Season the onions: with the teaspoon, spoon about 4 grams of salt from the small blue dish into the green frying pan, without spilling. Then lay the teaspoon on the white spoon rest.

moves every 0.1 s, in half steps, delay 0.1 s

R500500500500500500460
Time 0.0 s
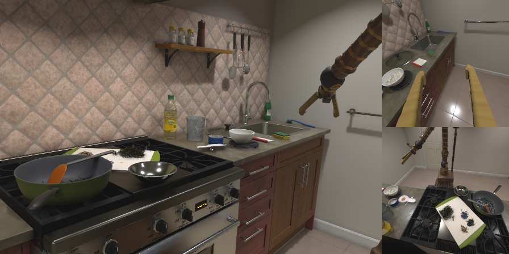C510 R664548643521556580597499475140

R493500502500500500460
R481504503500500500460
R459508505
R437514507497502501460
R416520512497504501460
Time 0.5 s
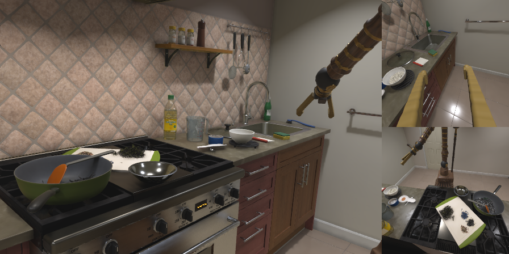C510 R658549644522556580597499474124

R402526515497504501460
R393526516495504502460
R390526517495504502462
R390526517496504500500
R390526517497504501500
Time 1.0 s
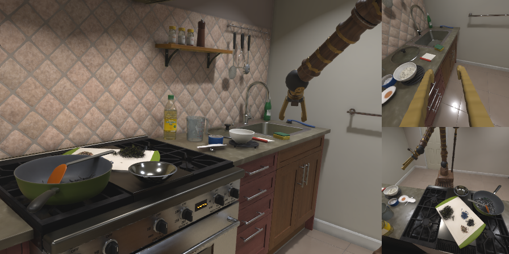C510 R631556648526559576595498469079

R391526515497506501500
R391526515497508501500
R390526517496508500500
R392528518497510501500
R393526516498510499500
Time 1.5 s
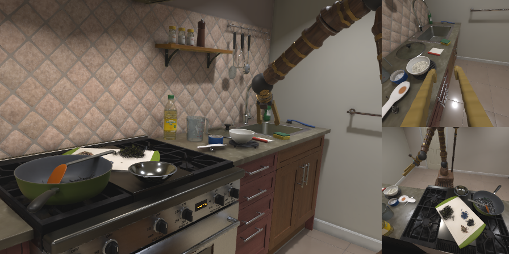C510 R601563652532561572592496462063

R391526515498512499500
R391526515497512501500
R391528515499512502500
R393526516499514502500
R392526518499516502500
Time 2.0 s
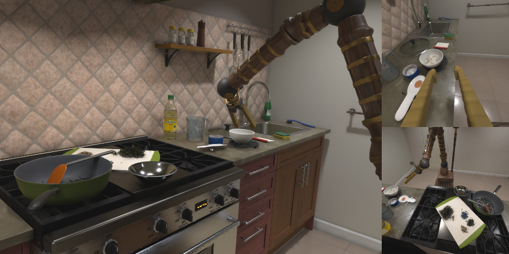C510 R572570656541562566587495450063

R390526517499516502500
R391526515501516503500
R393526516500516504500
R391526515500516506500
R395532517500518506500
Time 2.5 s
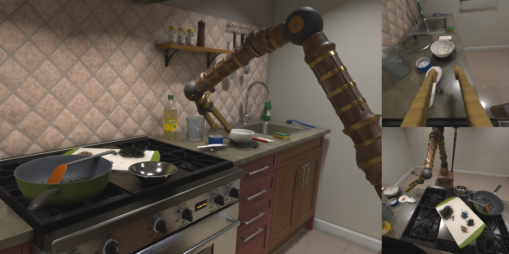C510 R542577660550564558577497437063

R399542516500518504500
R422556519500514504500
R448566516502508505500
R474558511503504503500
R493542508
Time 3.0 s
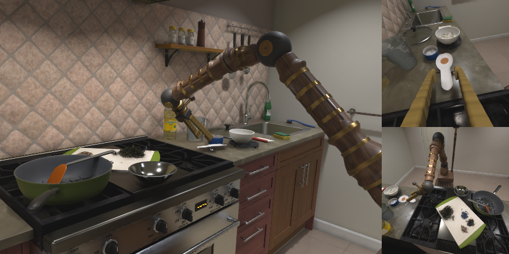C510 R522591664555567551568499427063

R500522504
hold
hold
hold
hold
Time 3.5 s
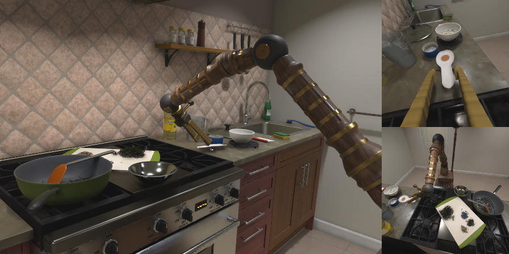C510 R521595665555566551568500427063

hold
R502500501
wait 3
R503506499
R507516498
R506526500
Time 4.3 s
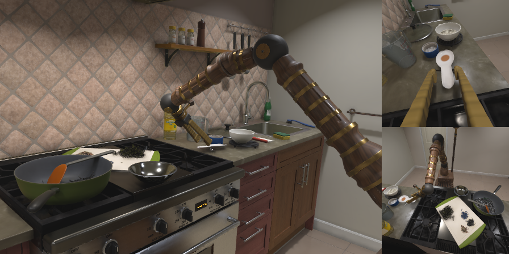C510 R521595665554567551568500427063

R504528500
R503524499
R500516500
R500508500
hold
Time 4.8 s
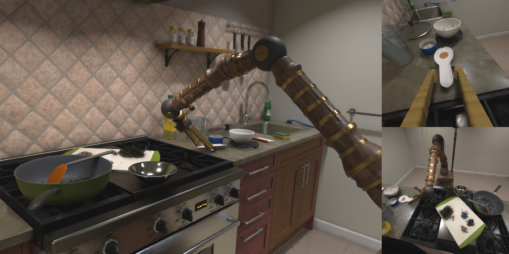C510 R523601665555566551568500427063

R500500500499498502466
hold
R500500500500500500500
hold
hold
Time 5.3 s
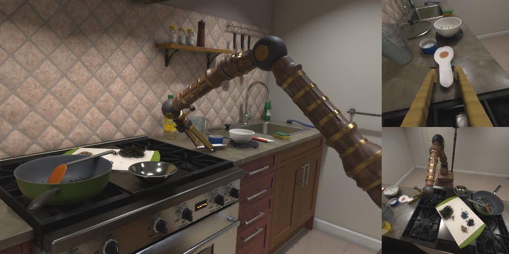C510 R523602665554567551569500427063

hold
hold
hold
hold
hold
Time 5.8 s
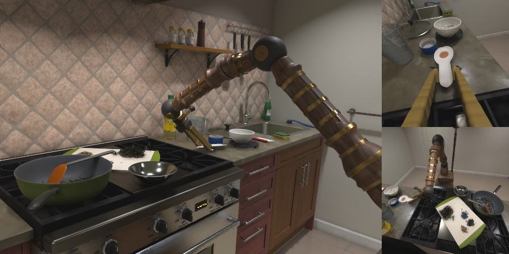C510 R523602665554567551569500427047

hold
hold
R501488498501500498500
R504476495501500496500
R514460486504500495500
R525454475507500494500
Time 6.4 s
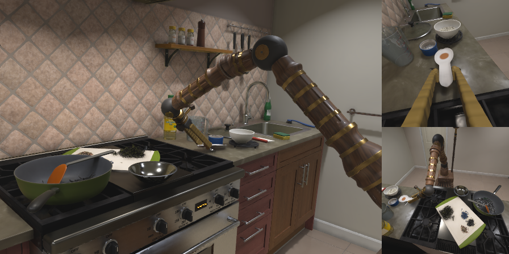C510 R523600664555566551569500427046

R545464457506500496500
R562486445
R574496439501502496500
R572500438
R568508441
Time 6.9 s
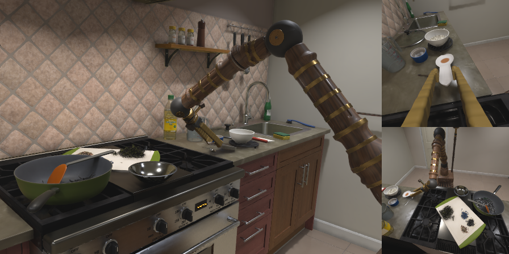C510 R536594653556562555569501428046

R559518448
R539534466
R518546486
R506542496498502499500
R501528498
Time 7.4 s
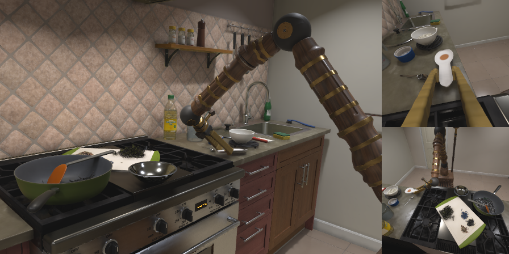C510 R549601642557561555569500427046

R500512500
hold
hold
hold
R500500500500500500515
hold
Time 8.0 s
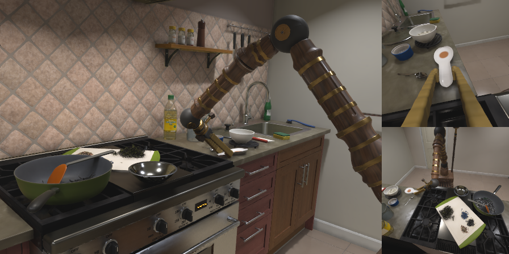C510 R549604642557561554569500427046

hold
hold
hold
hold
hold
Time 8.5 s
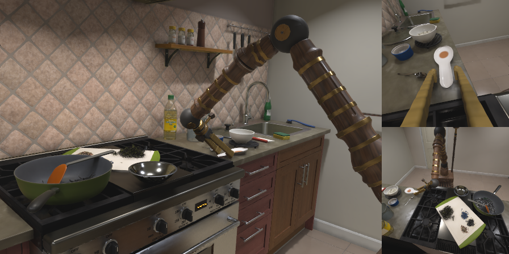C510 R549604642557561554569500427061

hold
R500488500
R500476500499500502500
R500456500497502503500
R499442504494508504500
R495450513492532510500
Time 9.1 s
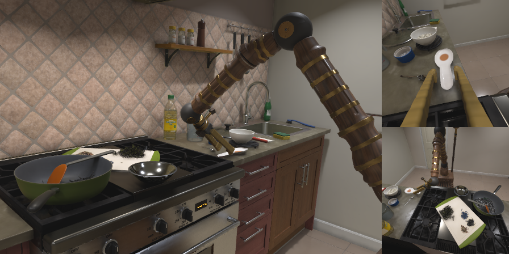C510 R549598642557563552568500426061

R492470520490556513482
R486490525492568516500
R486500525493570517500
R484504524496570516500
R484504524498572516500
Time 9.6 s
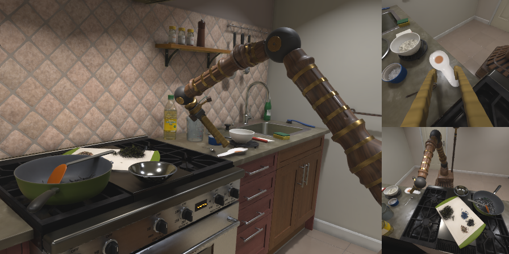C510 R546592647565575514521500402061

R484504524500572517500
R484504524502570518500
R482506523504570517500
R482510523507570516500
R482514523509570514500
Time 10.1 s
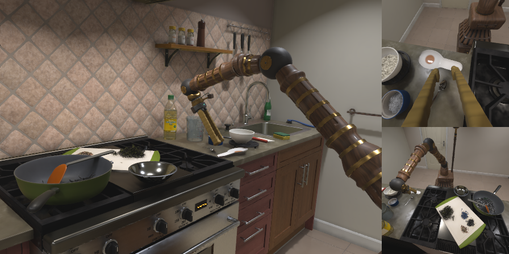C510 R541593653551584480463500407043

R482518523511566515500
R481520521510558513500
R485518518509550510500
R489516511508536507500
R494510509507522505500
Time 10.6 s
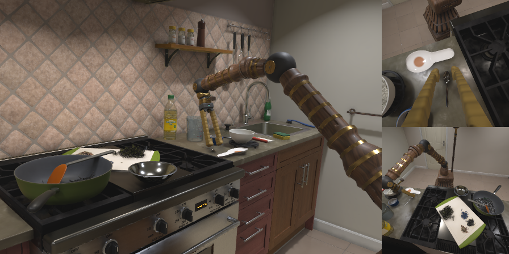C510 R536598659523591466417500445043

hold
hold
hold
R500502500
R500506500500502500500
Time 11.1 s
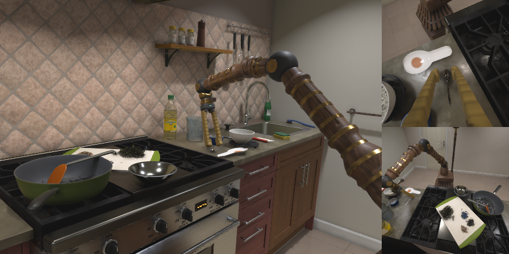C510 R536599660520592466413500450043

R500510500
R500510500500502500500
R498510499500502500500
R498510499500504500500
R500510500
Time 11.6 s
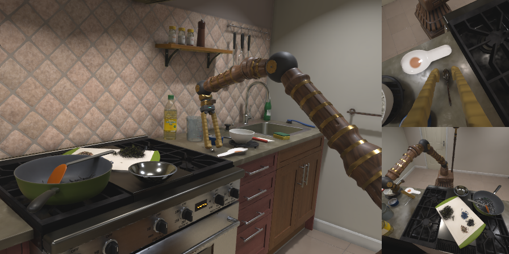C510 R535601660519592466412500452043

R499510502
R497510501501502503500
R498510499
R500508500500502500500
R500508500
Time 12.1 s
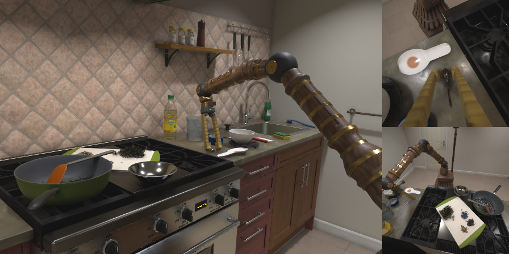C510 R535605660518592466411500454043

R500508500
R500508500
R500508500
R500508500
R500500500
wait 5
R500500500500500500490
R500500500500500500490
R500500500500500500490
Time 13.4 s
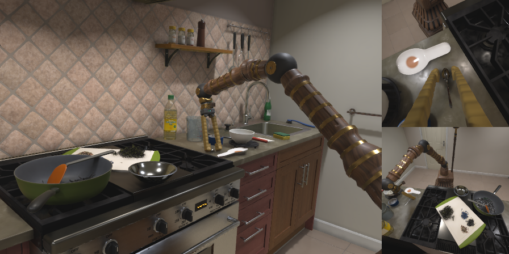C510 R535606660518592465411500454043

hold
R500500500500500500490
R502500501500500500481
hold
hold
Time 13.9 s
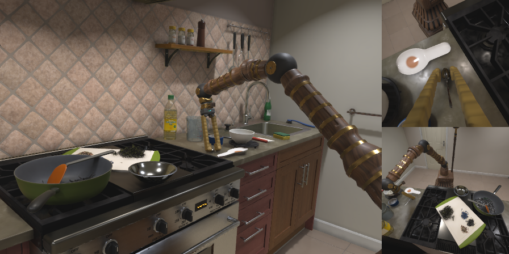C510 R535606660518592465411500454033

hold
hold
hold
hold
hold
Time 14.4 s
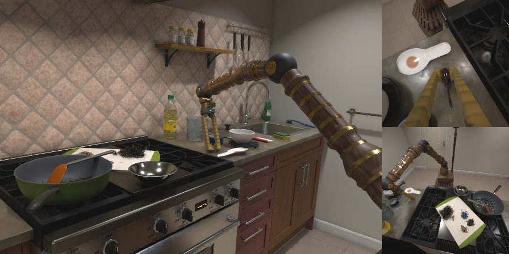C510 R535606660518592465411500454027

hold
R500488500
R499480502500494500500
R499480513500476500500
R498488523500456500500
R496494531501440498500
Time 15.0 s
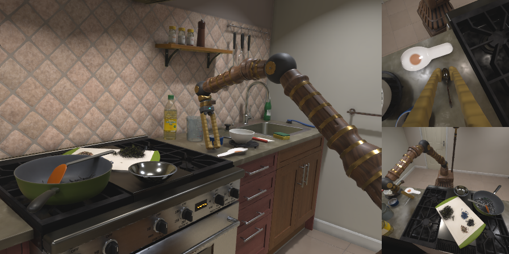C510 R535603661520592467415500447027

R496498537501432498500
R497498540501428498500
R495498541502426501500
R491498539503426499500
R489498539503426499500
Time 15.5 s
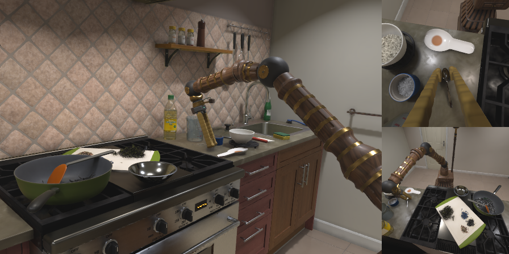C510 R534602672537592487467499405027

R485498537502426501500
R482498536502426501500
R478498534502426501500
R476500534502426501500
R473498530501426503500
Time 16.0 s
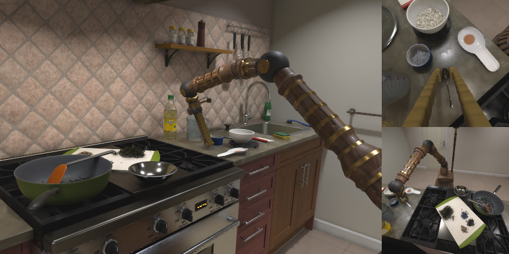C510 R529602682538592513534499406027

R469498529501426503500
R468500528501426503500
R470500527501428503500
R473504524501438503500
R477506519501450503500
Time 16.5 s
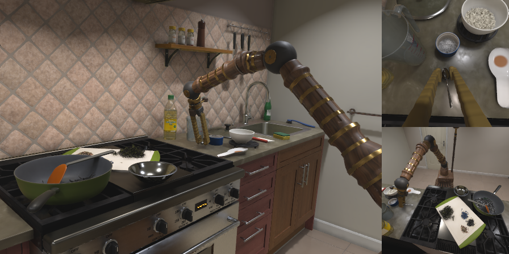C510 R521602690521592533585499448027

R487514510501470503500
R495518502
R500512500500498500500
hold
R500500500
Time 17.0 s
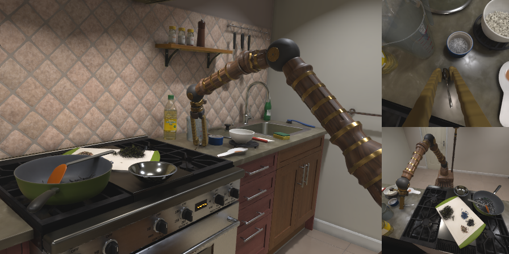C510 R519606692514592537593500464027

hold
hold
hold
R500498500500500500515
hold
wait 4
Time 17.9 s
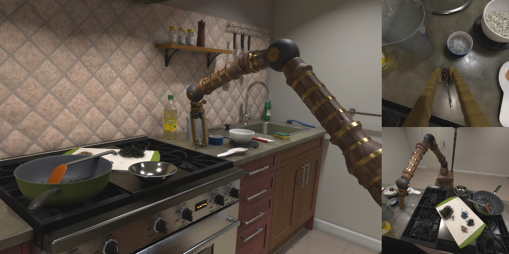C510 R519606692514592537593500464029

hold
hold
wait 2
R500490500
R501476498500500500521
R505456493502502501500
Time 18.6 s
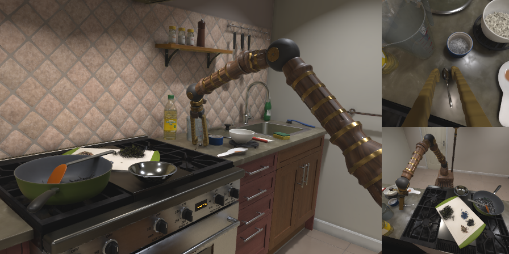C510 R519605692514592537593500464042

R514444482504506500500
R532454457511512494500
R551476430519518490500
R561486416521522489500
R564490413522524487500
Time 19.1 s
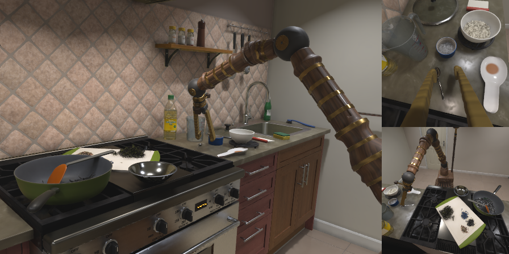C510 R527594681522587545589501455063

R564494413521524485500
R565494412519524484500
R565498412517526483500
R561502415517524483500
R554512427515522484500
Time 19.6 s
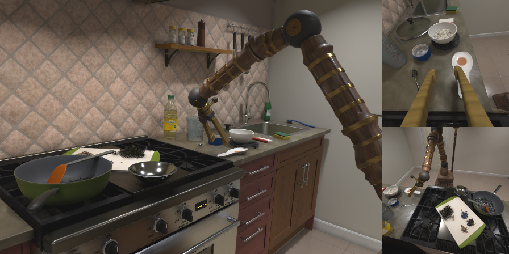C510 R544593657542573554578502438063

R543516440512520485500
R531518459506514490500
R518514475503508493500
R508508490
R503504497
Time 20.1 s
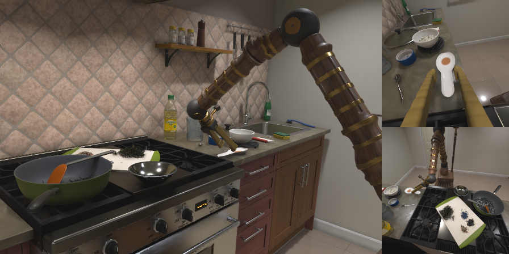C510 R552596646553564555571501430063

R502500501498502499500
hold
R500502500
R500510500
R500518500
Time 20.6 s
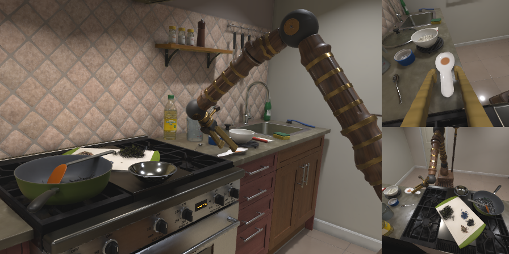C510 R553597646554564554570500429063

R500526500
R501530498
R501524498
R500516500
hold
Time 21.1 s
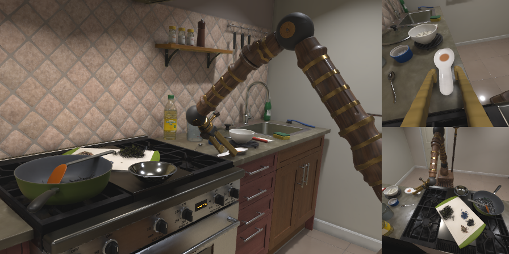C510 R553604645555564554570500429063

hold
R500500500500500500467
R500500500
hold
hold
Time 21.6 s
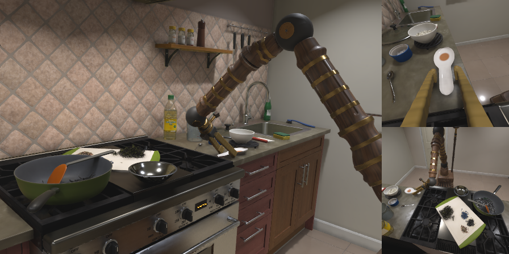C510 R553605645555564554570500429059

hold
hold
hold
hold
hold
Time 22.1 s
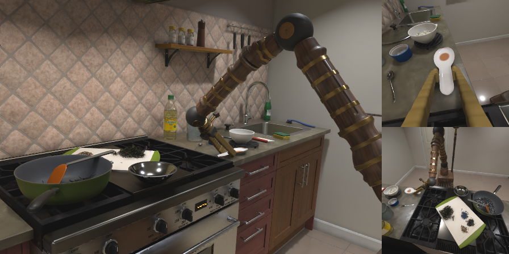C510 R553605645555564554570500429047

hold
R497490501
R494482504
R480476518
R464478531
R448486546
R438494555
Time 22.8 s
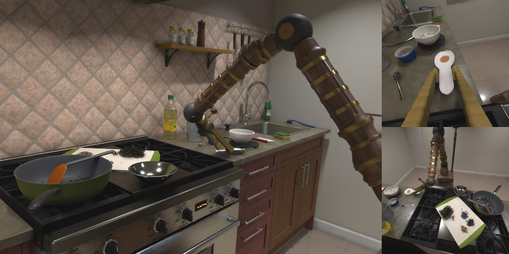C510 R548601649555565553570500429047

R436498559
R438500553
R452510541
R468518528
R483520515
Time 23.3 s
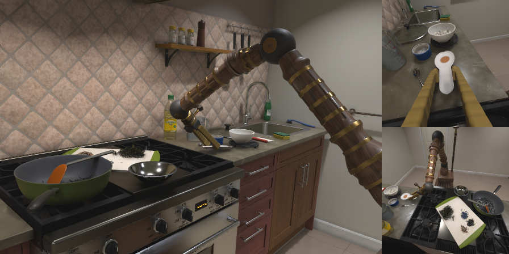C510 R533601663555565553569499428047

R493516506
R497510501
R500504500
R500500500
hold
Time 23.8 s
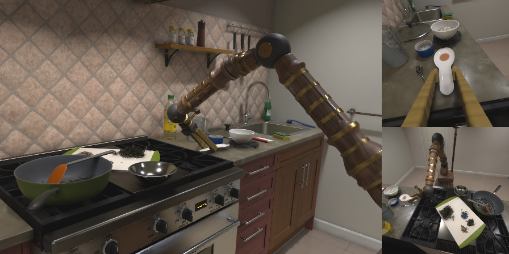C510 R530604665555564554570500429047

R500500500500500500512
hold
hold
hold
hold
hold
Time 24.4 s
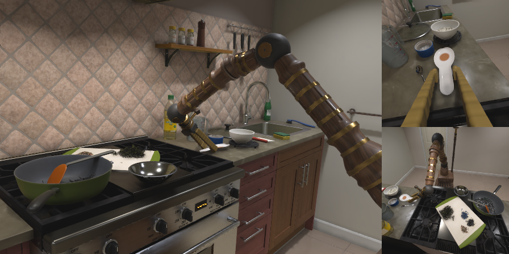C510 R530604665555564554570500429057

hold
hold
R500490500
R500480500
R499462502
R494450509500494500467
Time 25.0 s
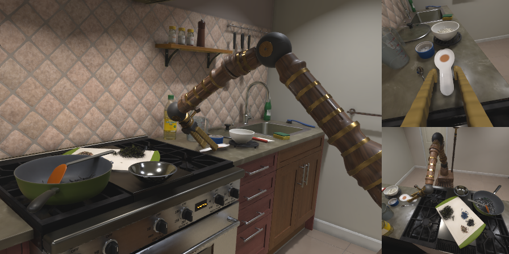C510 R530602665555564554570500429059

R479460526500478500500
R465480544500464500500
R459496555500458500500
R457504556501458503500
R459512549501462503500
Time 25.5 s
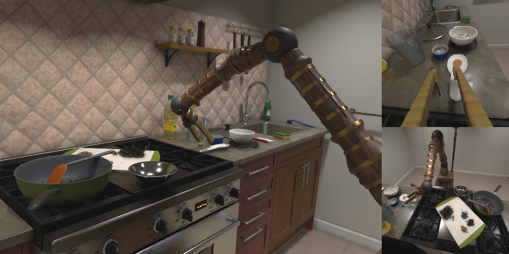C510 R523595675540564565586499448051

R468518537502466501500
R477518525502476501500
R487514516501486503500
R495508507499492502500
hold
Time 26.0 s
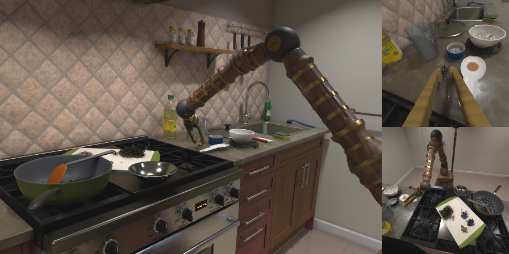C510 R516599683525564573595500468026

hold
hold
R499502502500500500494
R499506502
R499508502
R497508501
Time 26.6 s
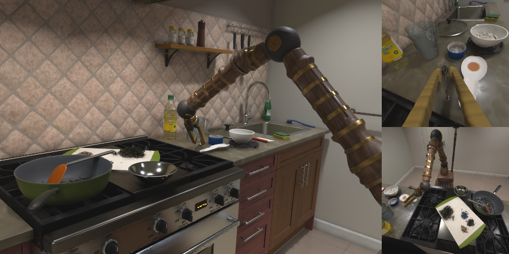C510 R516600683524564573595500469025

R497510501
R497512501
R499510502
R500510500
R500508500
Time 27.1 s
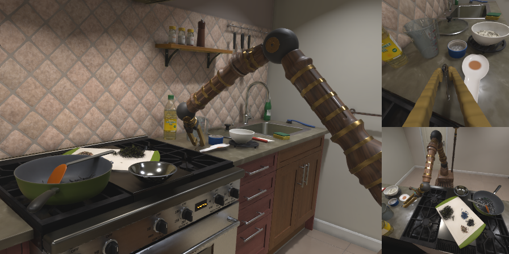C510 R516602683524564573595500469020

R500508500
R500506500
R500506500
R500506500
R500508500
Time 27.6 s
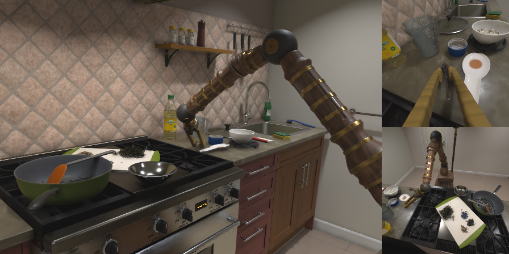C510 R516605683524564573595500469020

R500500500
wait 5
R500500500500500500490
R500500500500500500490
R500500500500500500490
hold
hold
R500500500500500500486
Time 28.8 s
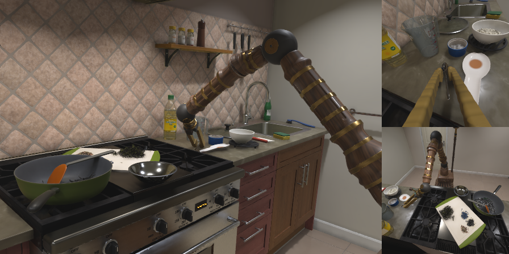C510 R516605683524564573595500469017

hold
hold
hold
hold
R502496501
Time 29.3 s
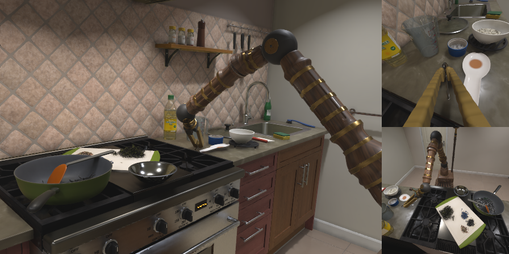C510 R516605683524564573595500469004

R504488501
R506474502
R507454503
R512436507498500499500
R521424512491500496500
